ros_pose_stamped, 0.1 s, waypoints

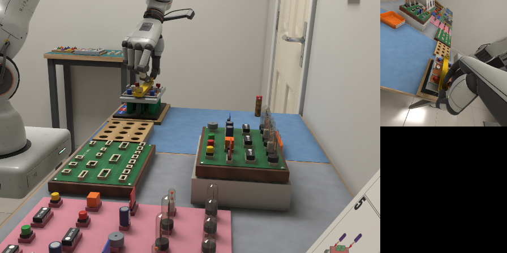R 377 358 87, 0 1 -100, -22 -98 -1, 12, tips 24 43 155, 25 91 157, 9 62 105, -14 57 94, -30 55 85. Base. Camera 610 -862 338, -8 95 -31, 100 9 4
pose: {position: {x: 0.3773, y: 0.3583, z: 0.0868}, orientation: {x: -0.994, y: 0.110, z: 0.001, w: 0.006}}
gripper: {position: 0.0119}
thumb: {thumb_x: 0.0242, thumb_y: 0.0431, thumb_z: 0.1546}
index: {index_x: 0.0248, index_y: 0.0908, index_z: 0.1567}
middle: {middle_x: 0.0089, middle_y: 0.0617, middle_z: 0.1049}
ring: {ring_x: -0.0138, ring_y: 0.0574, ring_z: 0.0937}
little: {little_x: -0.0303, little_y: 0.0555, little_z: 0.0847}
base: {forward: 0.0000, left: 0.0000, turn_left: 0.000}

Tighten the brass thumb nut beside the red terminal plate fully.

pose: {position: {x: 0.3767, y: 0.3587, z: 0.0879}, orientation: {x: -0.992, y: -0.125, z: -0.001, w: 0.003}}
thumb: {thumb_x: 0.0243, thumb_y: 0.0430, thumb_z: 0.1546}
index: {index_x: 0.0248, index_y: 0.0906, index_z: 0.1567}
middle: {middle_x: 0.0089, middle_y: 0.0619, middle_z: 0.1052}
ring: {ring_x: -0.0139, ring_y: 0.0574, ring_z: 0.0939}
little: {little_x: -0.0295, little_y: 0.0555, little_z: 0.0833}
base: {forward: -0.0002, left: 0.0002, turn_left: 0.000}
